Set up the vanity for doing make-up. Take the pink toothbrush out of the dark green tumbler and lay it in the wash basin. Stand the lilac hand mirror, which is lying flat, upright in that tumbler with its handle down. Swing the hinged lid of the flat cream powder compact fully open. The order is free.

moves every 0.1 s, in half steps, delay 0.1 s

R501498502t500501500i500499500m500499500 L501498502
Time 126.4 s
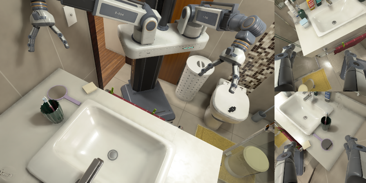C553 R413624402517579441403501474126t500425646i512574647m488574647e425583446 L597622366460575447444526579126t500575645i512426647m488426647e618586421

R504498495498498501500t500509500i500491500m500491500
R509502486497496500500t500512500i500488500m500488500
R519508469492494499500t500511500i500489500m500489500
R529516449486490498500t500508499i500490499m500490499
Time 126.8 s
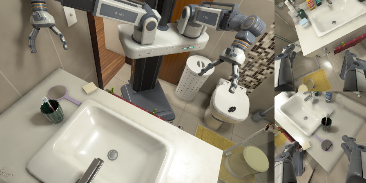C553 R414625398518577439404501472109t500436646i512562647m488562647e425584444 L597622366460575447444526579126t500575645i512426647m488426647e618586421

R539526429476486498500t500507500i500489500m500489500
R549538412465486496500t500506500i500489500m500489500
R546548414452494493500t500506500i500488500m500488500
R534552428442508488500t500507500i500489500m500489500
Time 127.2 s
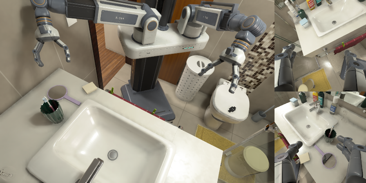C553 R423632381526561425407496464088t500444646i512550647m488550647e430599437 L597622366460575447444526579126t500575645i512426647m488426647e618586421

R509548458439522485500t500508500i500489500m500489500
R487544490442534486500t500508500i500490500m500490500
R469536515453538487500t500509500i500495500m500495500
R463530530466538488500t500509500i500496500m500496500
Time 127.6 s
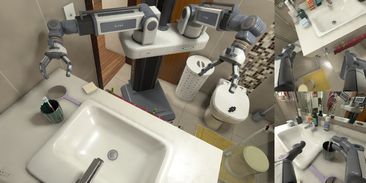C553 R422641376513524404401496486068t500453646i512538647m488538647e437624444 L597622366460575447444526579126t500575645i512426647m488426647e618586421

R467520529478530491500t500509500
R478514524486522495500t500501499i500495499m500495499
R488506514493512498500t500513498i500487498m500487498
Rt500504500i500497500m500497500
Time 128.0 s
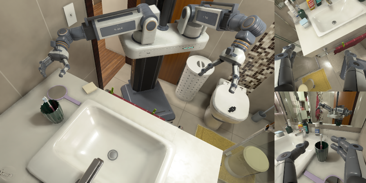C553 R416644381498513401400499502058t500460645i512535646m488535646e440631449 L597622366460575447444526579126t500575645i512426647m488426647e618586421

Rt500515498i500492499m500492499
Rt500497501i500506501m500506501
hold
Rt500493501i500507501m500507501
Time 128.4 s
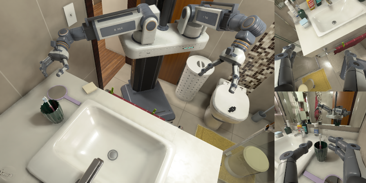C553 R416645381497512401400500503049t500466645i512532646m488532646e441632449 L597622366460575447444526579126t500575645i512426647m488426647e618586421

hold
R503494500
hold
hold
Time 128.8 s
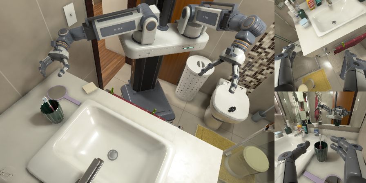C553 R416644381497513401400500503055t500463646i512535647m488535647e441632449 L597622366460575447444526579126t500575645i512426647m488426647e618586421

Rt500501500i500499500m500499500
R501502492t500505500i500495500m500495500
R502508476
R502514456i500497499m500497499
R502520439t500514497i500489498m500489498
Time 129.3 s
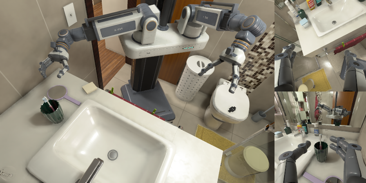C553 R416645379497513401400500503048t500467646i512532647m488532647e441633447 L597622366460575447444526579126t500575645i512426647m488426647e618586421

R503518433t500506499i500496499m500496499
R502514436t500499500i500500501m500500501
R502508452i500504501m500504501
R501502467
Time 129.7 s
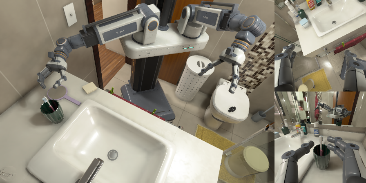C553 R416650364497513401400500503038t500472645i512528646m488528646e439636435 L597622366460575447444526579126t500575645i512426647m488426647e618586421

R501498484
hold
hold
hold
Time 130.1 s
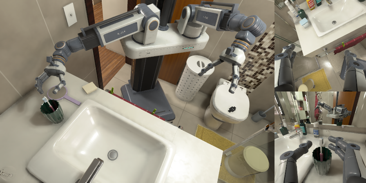C553 R416650361497513401400500503043t500469645i512530647m488530647e439637433 L597622366460575447444526579126t500575645i512426647m488426647e618586421

hold
hold
hold
R500498503
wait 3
R500502490t500504500i500495500m500495500
R498506477
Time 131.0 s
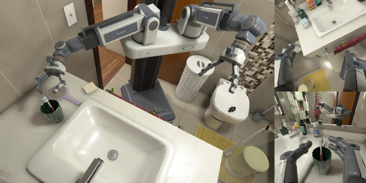C553 R416650361497513401400500503043t500470645i512530647m488530647e439637432 L597622366460575447444526579126t500575645i512426647m488426647e618586421

R497508472t500504500i500495500m500495500
R498508474t500504500i500495500m500495500
R501504484t500504500i500495500m500495500
R501500494t500504500i500495500m500495500
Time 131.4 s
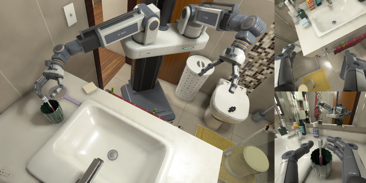C553 R415652356497513401400500503033t500474645i512524647m488524647e438638429 L597622366460575447444526579126t500575645i512426647m488426647e618586421

Rt500504500i500495500m500495500
Rt500504500i500495500m500495500
Rt500504500i500495500m500495500
Rt500504500i500495500m500495500
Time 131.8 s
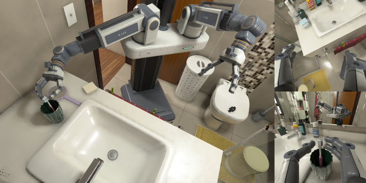C553 R415652355497513401400500503021t500479645i512518647m488518647e438639428 L597622366460575447444526579126t500575645i512426647m488426647e618586421

Rt500504500i500495500m500495500
Rt500504500i500495500m500495500
Rt500504500i500495500m500495500
Rt500504500i500495500m500495500
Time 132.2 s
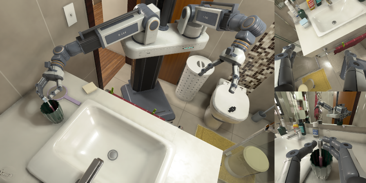C553 R415652355497513401400500503011t500484645i512512647m488512647e438639428 L597622366460575447444526579126t500575645i512426647m488426647e618586421

Rt500504500i500495500m500495500
Rt500504500i500495500m500495500
Rt500504501i500495500m500495500
Rt500504501
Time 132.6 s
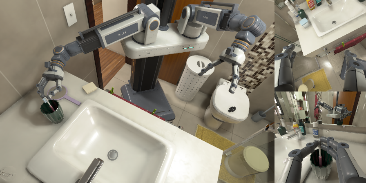C553 R415652355497513401400500503001t500489645i512507647m488507647e438639428 L597622366460575447444526579126t500575645i512426647m488426647e618586421

Rt500505500
Rt500502499i500498499m500498499
Rt500505497i500496498m500496498
Rt500508496i500494497m500494497
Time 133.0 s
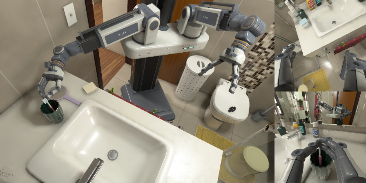C553 R415652355497513401400500503000t500494645i512503646m488503646e438639428 L597622366460575447444526579126t500575645i512426647m488426647e618586421

Rt500509496i500493497m500493497
hold
Rt500500498i500502499m500502499
Rt500486501i500516501m500516501
Rt500477501i500522501m500522501
Rt500479502i500523501m500523501
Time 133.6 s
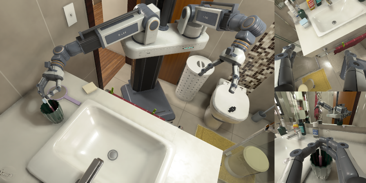C553 R415652355497513401400500503012t500484645i512513646m488513646e438639428 L597622366460575447444526579126t500575645i512426647m488426647e618586421

hold
Rt500495500
hold
hold
